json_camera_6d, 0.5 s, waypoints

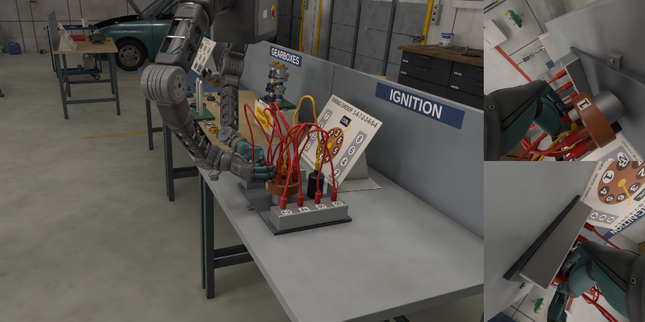R 40 26 1513, -6 51 -86, 99 11 -1, 12, tips 13 32 125, 22 60 127, 4 59 126, -12 53 122. L 96 41 1377, 93 -1 37, -34 -42 84, 9, tips 12 -33 124, 20 -57 126, 4 -57 126, -13 -52 121. Base. Camera 1500, 2 -92 -39
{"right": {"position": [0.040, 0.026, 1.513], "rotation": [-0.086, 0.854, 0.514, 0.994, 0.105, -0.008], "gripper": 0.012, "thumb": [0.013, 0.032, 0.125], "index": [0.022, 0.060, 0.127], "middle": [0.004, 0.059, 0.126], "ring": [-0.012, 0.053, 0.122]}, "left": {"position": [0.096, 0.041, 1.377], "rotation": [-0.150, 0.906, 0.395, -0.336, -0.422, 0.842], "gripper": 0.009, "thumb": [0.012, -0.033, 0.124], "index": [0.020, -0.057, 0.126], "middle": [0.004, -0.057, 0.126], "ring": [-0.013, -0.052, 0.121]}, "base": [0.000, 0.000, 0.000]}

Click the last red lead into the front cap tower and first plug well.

{"right": {"position": [0.041, 0.027, 1.514], "rotation": [-0.090, 0.851, 0.518, 0.993, 0.113, -0.013], "gripper": 0.000, "thumb": [0.020, 0.071, 0.106], "index": [0.020, 0.036, 0.116], "middle": [0.005, 0.047, 0.120], "ring": [-0.012, 0.052, 0.122]}, "left": {"position": [0.097, 0.040, 1.375], "rotation": [-0.165, 0.905, 0.392, -0.337, -0.426, 0.840], "gripper": 0.000, "thumb": [0.020, -0.070, 0.107], "index": [0.019, -0.033, 0.115], "middle": [0.005, -0.044, 0.119], "ring": [-0.012, -0.048, 0.119]}, "base": [0.000, 0.000, 0.000]}
